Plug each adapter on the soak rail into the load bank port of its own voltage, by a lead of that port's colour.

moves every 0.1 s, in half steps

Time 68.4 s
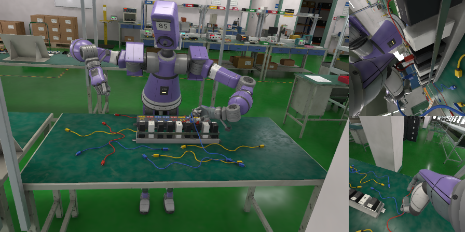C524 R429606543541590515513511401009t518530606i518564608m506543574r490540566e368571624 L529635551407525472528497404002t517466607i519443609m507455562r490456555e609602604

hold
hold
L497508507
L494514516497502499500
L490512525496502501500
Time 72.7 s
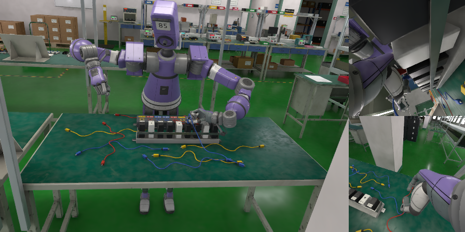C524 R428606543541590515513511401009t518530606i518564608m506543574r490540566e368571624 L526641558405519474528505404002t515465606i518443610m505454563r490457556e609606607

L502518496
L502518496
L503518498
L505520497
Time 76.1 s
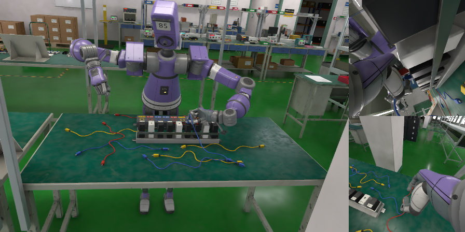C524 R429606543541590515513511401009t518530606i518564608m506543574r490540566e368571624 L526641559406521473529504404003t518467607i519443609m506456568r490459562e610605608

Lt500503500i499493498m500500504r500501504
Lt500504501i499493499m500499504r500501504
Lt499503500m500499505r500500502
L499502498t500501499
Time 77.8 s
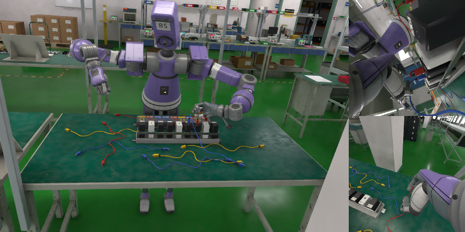C524 R430606543541590515513511401010t518530606i518565608m506543574r490540566e368572623 L533631560405519474528505404009t518470607i518436608m506457574r490460566e613601612

R557488484 L543458500512494500500
R575490479497502499500 L554448503519490500500
R586490475496504498500e537610378 L554450503524488501500
R597490470496506498500e555588373 L550454503532484501500
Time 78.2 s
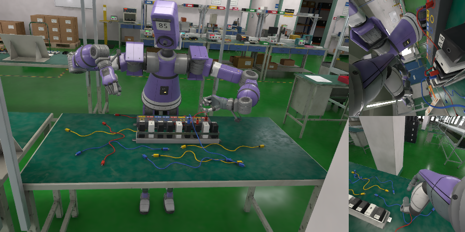C524 R445603538542590513511509401011t518529606i518565608m506544574r490540566e372591603 L544621561408524470534517408009t518470607i518436608m506457574r490460566e616596618

R604492470497506499500 L545462504534482501500
R606496469497508499500 L539468505534482501500
R606500469497510499500 L535474506534482501500
R602504469497510502500 L531478504532482501500
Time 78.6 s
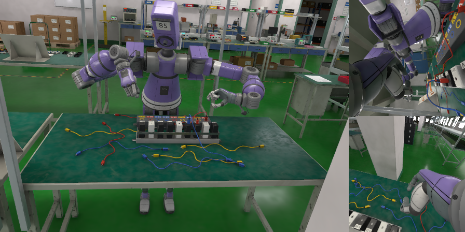C524 R468602531543590508505507400011t518529606i518565608m506544574r490540566e389601578 L553614561412532465546540421009t518470607i518436608m506457574r490460566e618592626

R602508469497510502500 L528480503533480502500
R599512468497510502500 L527482504533480502500
R601516467498512504500 L524484503533480502500
R601520467498514504500 L521484503531480504500
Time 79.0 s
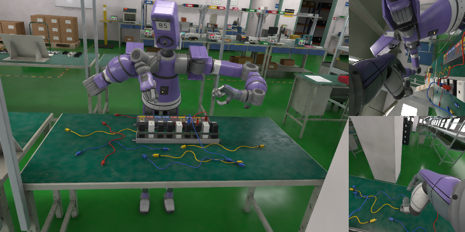C524 R490605524542591503497505400011t518529606i518565608m506544574r490540566e409602562 L559611562417540461556558441009t518470607i518436608m506457574r490460566e619589634

R593526467498516504500 L521486503531480504500
R583530469499514506500 L520488501531480504500
R572528474499512506500e571494477 L520490501532480505500
R552524480498510504500 L517490501532480505500
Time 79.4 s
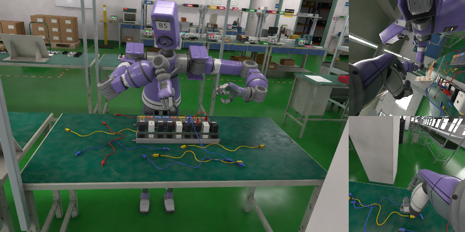C524 R509611517538593499486504401011t518529606i518565608m506544574r490540566e428602554 L564608562422548459561571466009t518470607i518436608m506457574r490460566e620586641

R534518487499508503500 L516490502531480504500
R521512491 L516490502529480505500
R509506496500502500500 L514492500530480506500
L514494500530478506500
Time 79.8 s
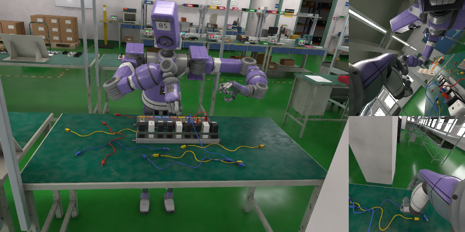C524 R514613515536593497482504402011t518529606i518565608m506544574r490540566e434602553 L568606562427555460562578494009t518470607i518436608m506457574r490460566e619583647

L516494499530478506500
L513496498530480506500
L512496497532480508500e496494527
L512496497532478508500
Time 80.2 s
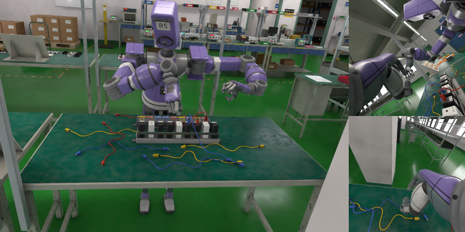C524 R514613515536593497482504402011t518529606i518565608m506544574r490540566e434602553 L571606562430560462556580523009t518470607i518436608m506457574r490460566e618580653

L513496498530480506500
L512496500532480508500
L512498497532480508500
L509498496532480508500
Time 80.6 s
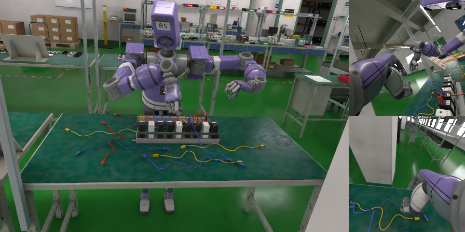C524 R514613515536593497482504402011t518529606i518565608m506544574r490540566e434602553 L574605562432565467546574550009t518470607i518436608m506457574r490460566e617577658

L509498496530480509500
L509500496531480511500
L508500495531482511500
L510500493531482511500
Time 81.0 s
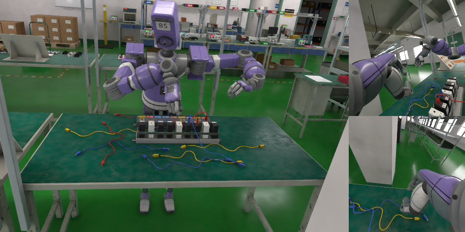C524 R514613515536593497482504402011t518529606i518565608m506544574r490540566e434602553 L576605561431567473532562572009t518470607i518436608m506457574r490460566e616573661

L508500495531482511500
L508502495531482511500
L507502493531482511500e497484502
L507504493534482511500e497484499
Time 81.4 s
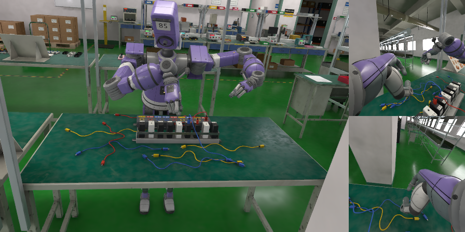C524 R514613515536593497482504402011t518529606i518565608m506544574r490540566e434602553 L577605560429567479516544588009t518470607i518436608m506457574r490460566e615569662

L506504494531484511500
L506504494528486510500
L504504495524488511500
L503504493520490508500
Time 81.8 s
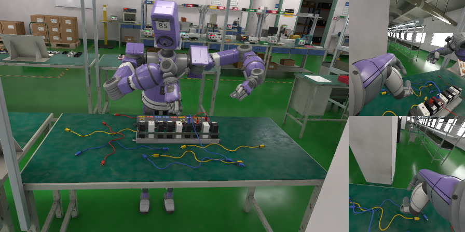C524 R514614515536593497482504402011t518529606i518565608m506544574r490540566e434602553 L578606559425565486503525597009t518470607i518436608m506457574r490460566e614565660

L502502496513494506500
L501502497507496503500
L502502499503498501500
hold
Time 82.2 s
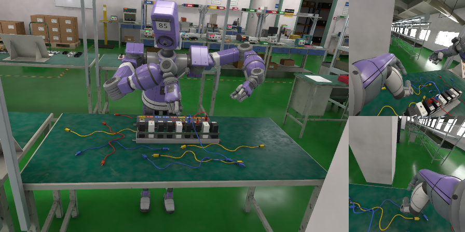C524 R514614515536593497482504402011t518529606i518565608m506544574r490540566e434602553 L579607558424564488499518598009t518470607i518436608m506457574r490460566e614564659

L500500500
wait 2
B500503500
B500508500
B500515500
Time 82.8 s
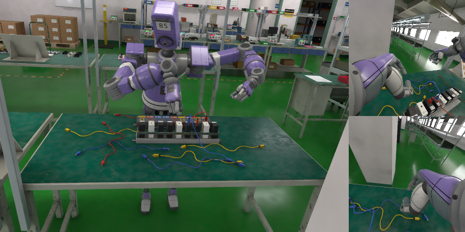C524 R515613515537593497482504402011t518529606i518565608m506544574r490540566e436602554 L580606558424564488499518598009t518470607i518436608m506457574r490460566e616564659

B499520500
B499525500
B499529500
R500500500 B500532500
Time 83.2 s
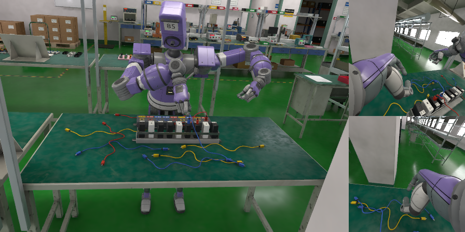C524 R526613517537593497482504402011t518529606i518565608m506544574r490540566e446602555 L590606560424564488499518598009t518470607i518436608m506457574r490460566e626564661

B500533500
B499534500
B499534500
B499533500
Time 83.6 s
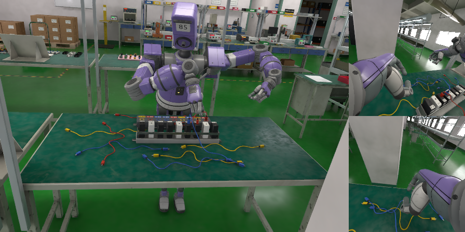C524 R541613518536593497482504402011t518529606i518565608m506544574r490540566e461602557 L606607562424564488499518598009t518470607i518436608m506457574r490460566e641564662

B499532500
B499529500
B500525500
B500519500
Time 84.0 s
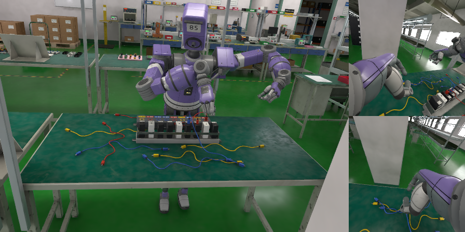C524 R554613520536593497482504402011t518529606i518565608m506544574r490540566e474602559 L619607564424564488499518598009t518470607i518436608m506457574r490460566e654564664

B500514500
B500509500
hold
hold
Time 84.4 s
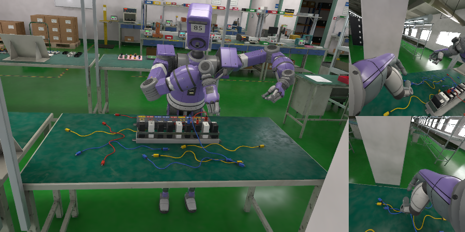C524 R558613521536593497482504402011t518529606i518565608m506544574r490540566e478602559 L623607564424564488499518598009t518470607i518436608m506457574r490460566e658564665

hold
hold
hold
hold
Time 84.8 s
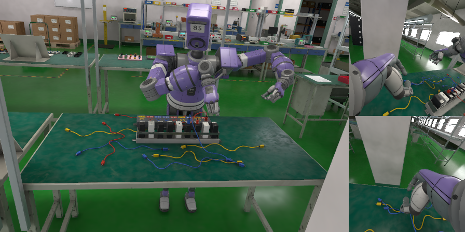C524 R558613521536593497482504402011t518529606i518565608m506544574r490540566e478602559 L622607564424564488499518598009t518470607i518436608m506457574r490460566e658564665

hold
R502502499
R514508496501502502500
R528518491499506503500
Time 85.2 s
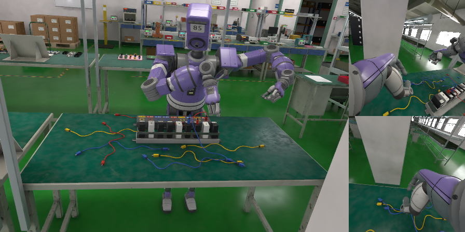C524 R560615520536593497481504402011t518529606i518565608m506544574r490540566e479602559 L622607564424564488499518598009t518470607i518436608m506457574r490460566e658564665

R544530483499510506500
R556544480500512507500e556492494
R562556478500514507500e562486495
R561564477500514507500e569498503
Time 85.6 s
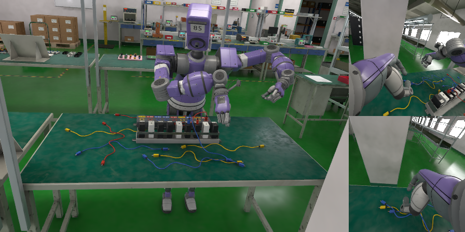C524 R572626515530595494471503404011t518529606i518565608m506544574r490540566e491601558 L622607564424564488499518598009t518470607i518436608m506457574r490460566e658564665

R557572477500514507500e570512509
R549578480497514507500
R544586483499510506500e562518514
R536584486501508504500e551498512
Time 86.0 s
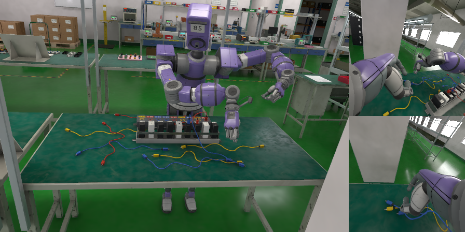C524 R582643511524597492463501407011t518529606i518565608m506544574r490540566e506604561 L623607564424564488499518598009t518470607i518436608m506457574r490460566e658564665

R530586487499508503500e544498512
R522582490499506503500e540516517
R516570495e530526516
R509556496
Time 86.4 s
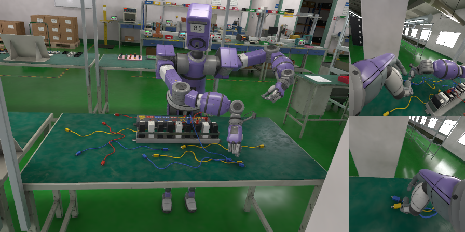C524 R587660509522597491460501408011t518529606i518565608m506544574r490540566e515606564 L623607564424564488499518598009t518470607i518436608m506457574r490460566e658564665

R506538498
R503522498
hold
hold
